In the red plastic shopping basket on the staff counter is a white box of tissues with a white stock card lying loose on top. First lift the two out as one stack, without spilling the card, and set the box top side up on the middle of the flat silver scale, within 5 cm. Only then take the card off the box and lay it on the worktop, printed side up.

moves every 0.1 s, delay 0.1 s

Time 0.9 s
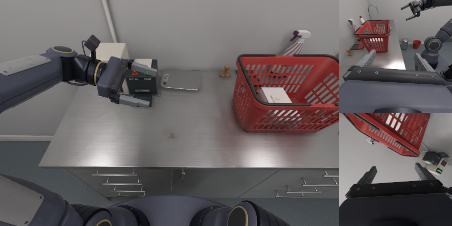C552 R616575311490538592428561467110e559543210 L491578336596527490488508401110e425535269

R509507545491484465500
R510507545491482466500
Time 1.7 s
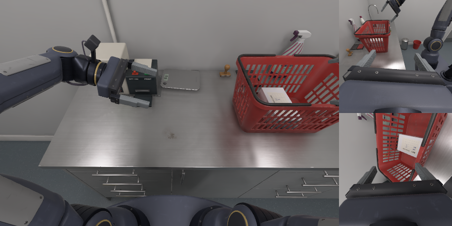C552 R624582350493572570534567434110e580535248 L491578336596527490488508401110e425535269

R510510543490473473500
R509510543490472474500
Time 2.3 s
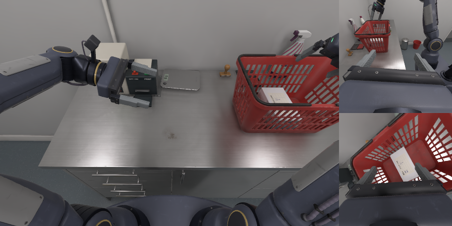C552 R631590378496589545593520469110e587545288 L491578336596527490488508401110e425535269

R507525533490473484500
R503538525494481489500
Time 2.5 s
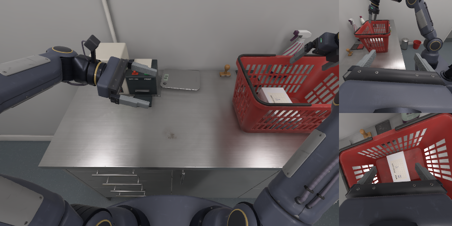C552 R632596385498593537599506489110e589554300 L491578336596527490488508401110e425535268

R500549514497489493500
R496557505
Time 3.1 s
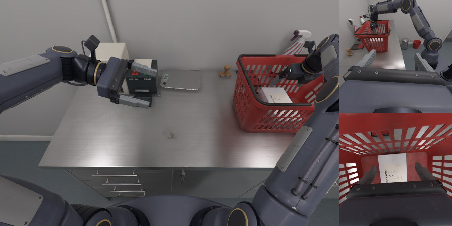C552 R631627389500594534600500499110e589557304 L491578336596527490488508401110e425535268

R498513498
hold
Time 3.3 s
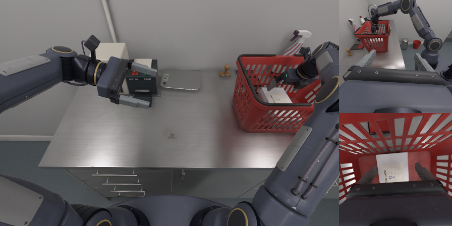C552 R631631389500594534600500499110e590557304 L491578336596527490488508401110e425535268

R499500499
hold
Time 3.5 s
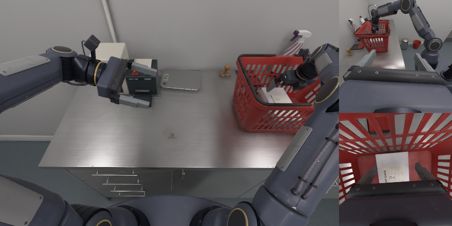C552 R631631389501594534600500499110e590557304 L491578336596527490488508401110e425535268

R499499499
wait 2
R499498498
hold
R499498498
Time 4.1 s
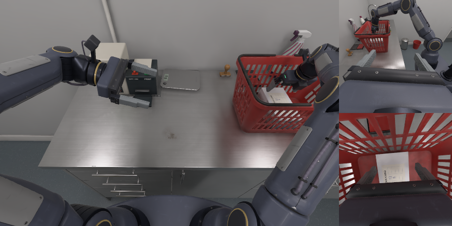C552 R630631389501594534600500499110e589557304 L491578336596527490488508401110e425535268

hold
hold
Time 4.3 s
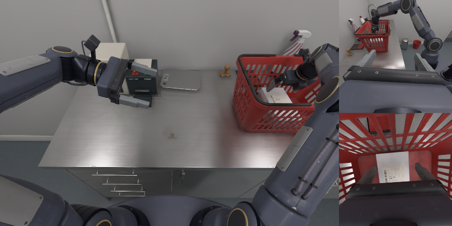C552 R630631388501594534600500499110e589557304 L491578336596527490488508401110e425535268

R497502493
R495505488
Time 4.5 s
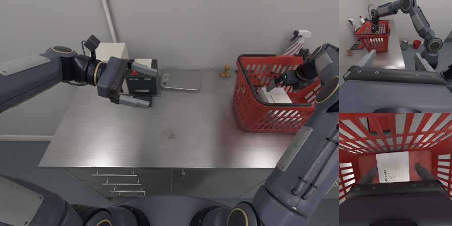C552 R630631387501594534600500499110e589556303 L491578336596527490488508401110e425535268

R494505487 L499499498
R495506489
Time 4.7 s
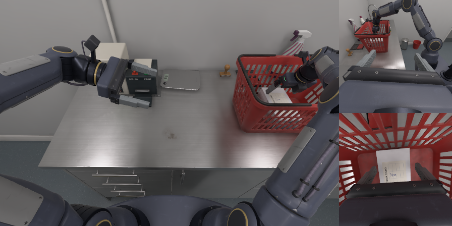C552 R629633385501594534600500499110e589554301 L491578336596527490488508401110e425535268

R497509492
R499514494
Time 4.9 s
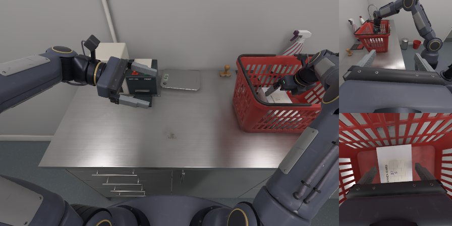C552 R628634383501594534600500499110e589553300 L491578336596527490488508401110e425535268

R500517496
R500518497
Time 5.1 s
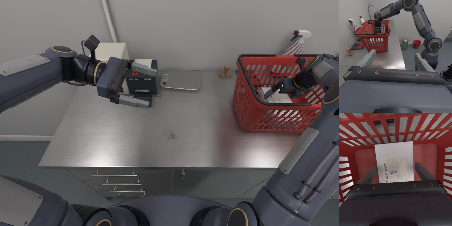C552 R628638383501594534600500499110e589554301 L491578336596527490488508401110e425535268

R499518497
R499516497
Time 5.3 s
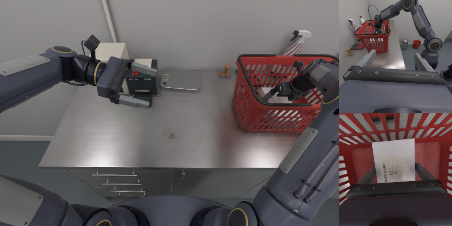C552 R628643382500594534600500499110e590555301 L491578336596527490488508401110e425535268

R500512498
R500508499
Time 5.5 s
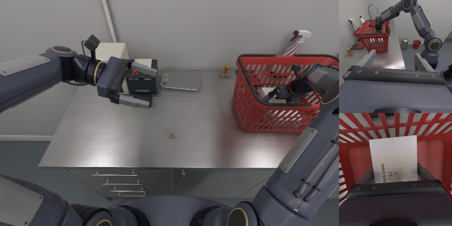C552 R628646382500594534600500499110e591556302 L491578336596527490488508401110e425535268

R499504499
R499501499
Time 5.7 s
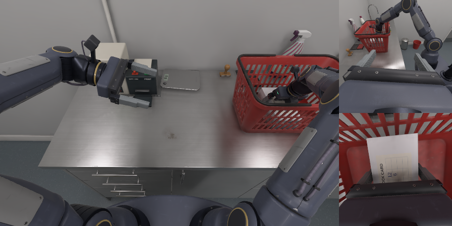C552 R628647382500594534600500499110e591556302 L491578336596527490488508401110e425535268

hold
R500499499500500500497
hold
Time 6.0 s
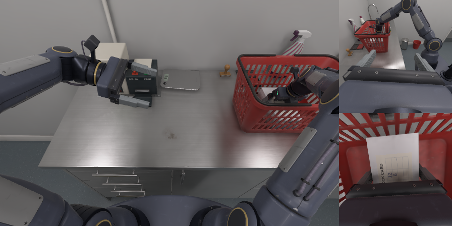C552 R628647382500594534600500499110e591556302 L491578336596527490488508401110e425535268

hold
R499499499500500500497
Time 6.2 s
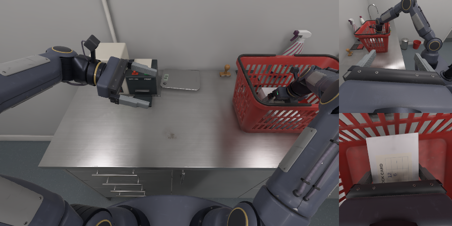C552 R628647382500594534600500499107e591557302 L491578336596527490488508401110e425535268

R499499499500500500497
R499499499500500500497
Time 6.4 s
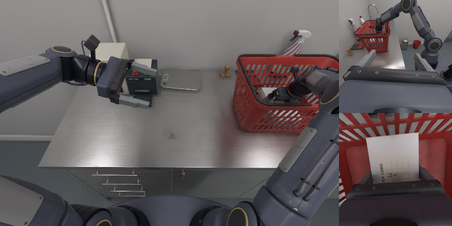C552 R628647382500594534600500499105e591557302 L491578336596527490488508401110e425535268

R500499499500500500497
hold
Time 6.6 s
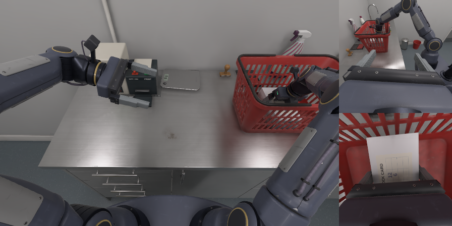C552 R628647382500594534600500499104e591557302 L491578336596527490488508401110e425535268

R500498499500500500497
R499494499
R499488499501500500497
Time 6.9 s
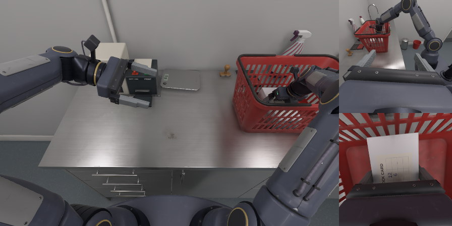C552 R628647382500594534600500499103e591556302 L491578336596527490488508401110e425535268

R499479499
R499471499500500500500
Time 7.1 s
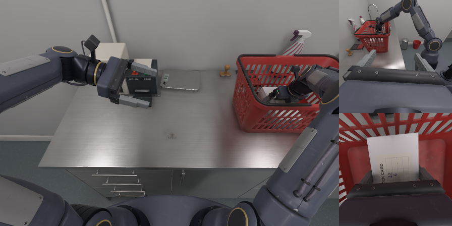C552 R628644382500594534600500499103e590555301 L491578336596527490488508401110e425535268

R500467499
R500469499
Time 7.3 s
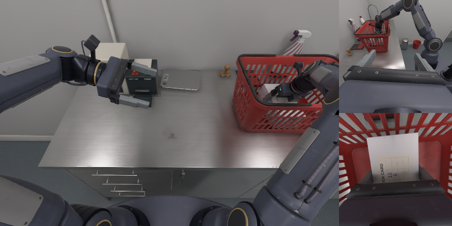C552 R628638382500594534600500499103e589553299 L491578336596527490488508401110e425535268

R500476499
R499485499500500500497
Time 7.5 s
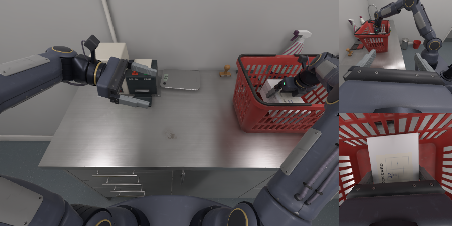C552 R628631382500594534600500499103e589552298 L491578336596527490488508401110e425535268

R499492499
R499496499
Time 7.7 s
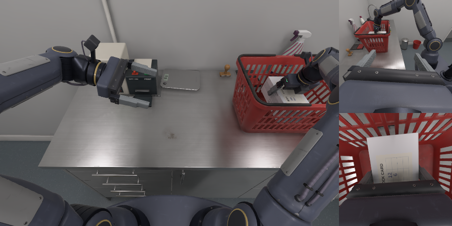C552 R628629382500594534600500499103e588552298 L491578336596527490488508401110e425535268

hold
hold
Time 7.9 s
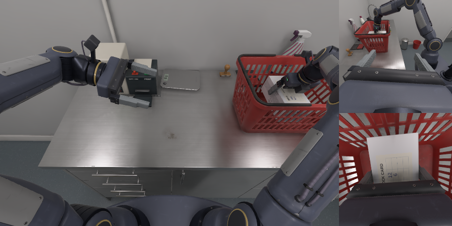C552 R628629382500594534600500499103e588551298 L491578336596527490488508401110e425535268

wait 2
R496490499
R492480499
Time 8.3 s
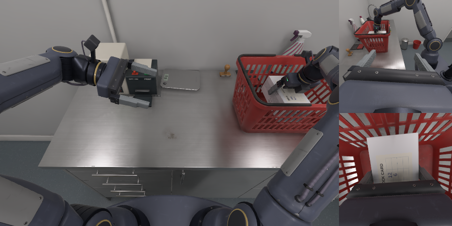C552 R628628382500594534600500499103e588551297 L491578336596527490488508401110e424535268

R485465499
R480456499
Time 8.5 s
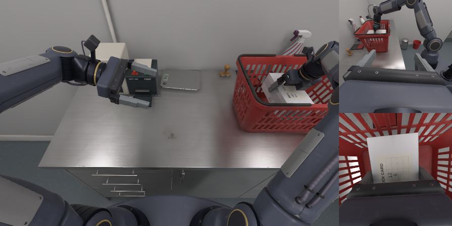C552 R625621382500594534600500499103e586549295 L491578336596527490488508401110e424535268

R478450499
R479451499
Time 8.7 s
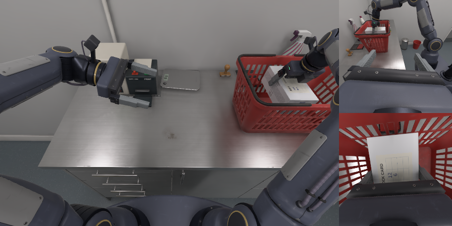C552 R620611382500594534600500499103e584546293 L491578336596527490488508401110e425535268

R479451499
R478451499
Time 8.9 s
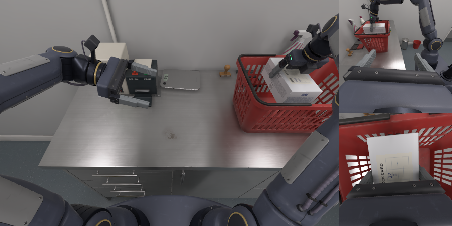C552 R616600382500594534600500499103e582544291 L491578336596527490488508401110e425535268

R474452499
R470455499
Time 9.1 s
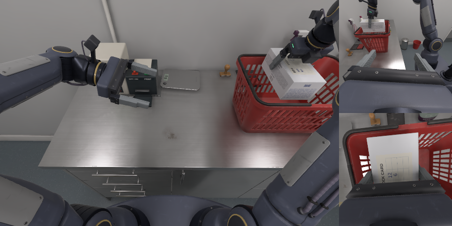C552 R611590382500594534600500499103e580543290 L491578336596527490488508401110e425535268

R463463500500499500500
R456472501500498500500e482494499
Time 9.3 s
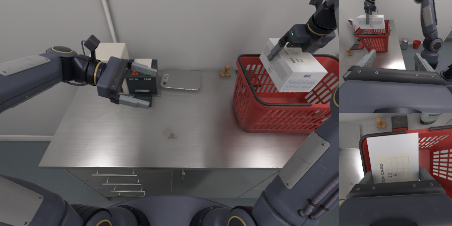C552 R603582382500594534600500499103e577542290 L491578336596527490488508401110e425535268

R451483501500498500500
R447491501500498500500
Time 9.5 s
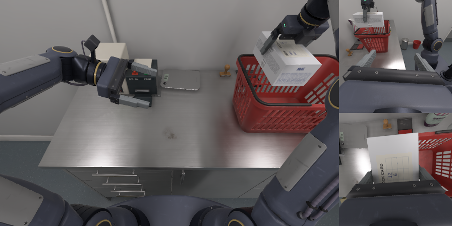C552 R593578383500594534600500500103e573540289 L491578336596527490488508401110e425535268

R446497501500497500500
R447501501
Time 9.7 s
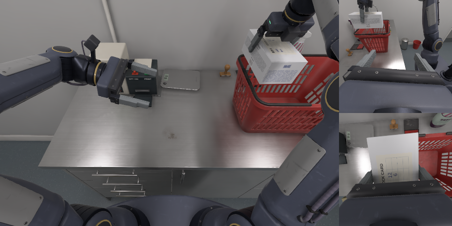C552 R581578384500594534600500502103e570539287 L491578336596527490488508401110e425535268

R447503501500497500500
R447506502500497500500
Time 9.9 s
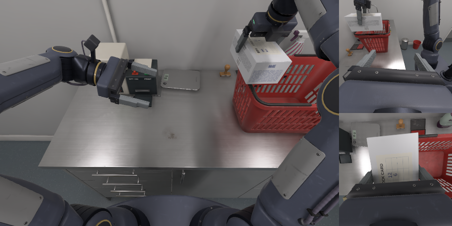C552 R570578384499594534600499504103e567538287 L491578336596527490488508401110e425535268

R448513501500497501500
R452520501500498501500
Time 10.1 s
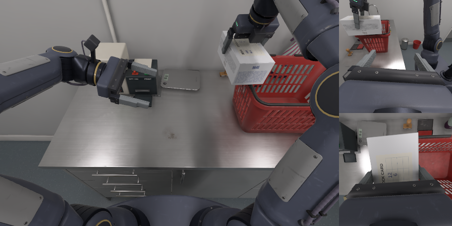C552 R559581385498594534600500506103e564537287 L491578336596527490488508401110e425535268

R459528500
R465535500500499500500
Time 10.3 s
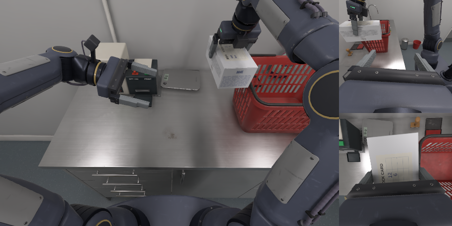C552 R550587385498594534600500507103e562537287 L491578336596527490488508401110e425535268

R471541500
R477544500
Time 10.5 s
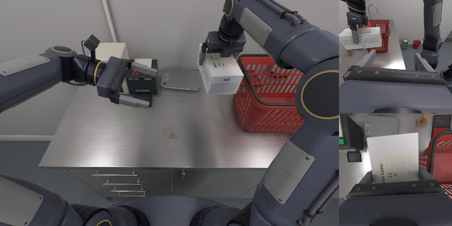C552 R543596386498594534600500507103e560537289 L491578336596527490488508401110e425535268

R481547499
R482549499
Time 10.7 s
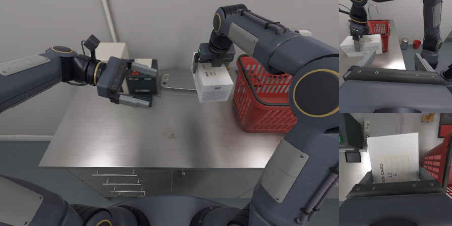C552 R539607386498594534600500507103e558538290 L491578336596527490488508401110e425535268

R482549499
R483548499
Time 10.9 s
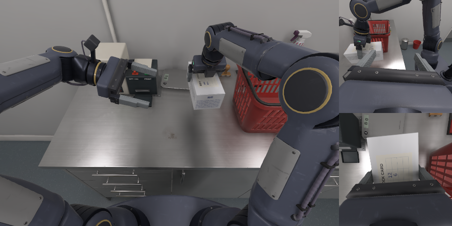C552 R535618386498594534600500507103e555539293 L491578336596527490488508401110e425535268

R486549499
R490548499
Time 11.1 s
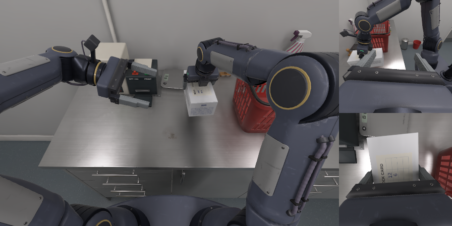C552 R532628386498594534600500507103e553541297 L491578336596527490488508401110e425535268

R494542499
R497533499
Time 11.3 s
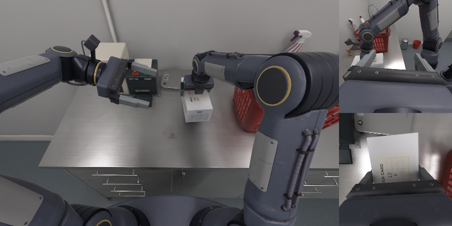C552 R530638386498594534600500507103e550544301 L491578336596527490488508401110e425535268

R500522498
R501514498
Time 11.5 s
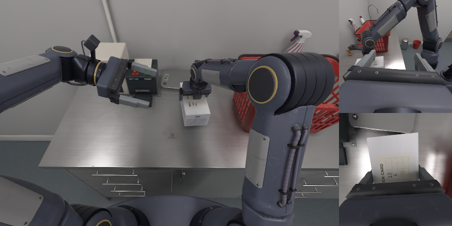C552 R530644386497594534600500507103e549545303 L491578336596527490488508401110e425535268

R501506499
hold
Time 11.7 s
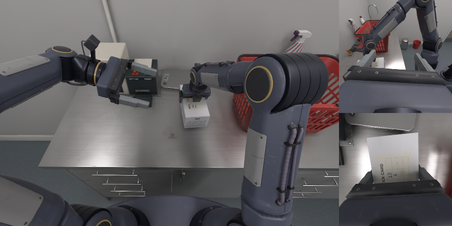C552 R530646386497594534600500507103e549546304 L491578336596527490488508401110e425535268

hold
hold
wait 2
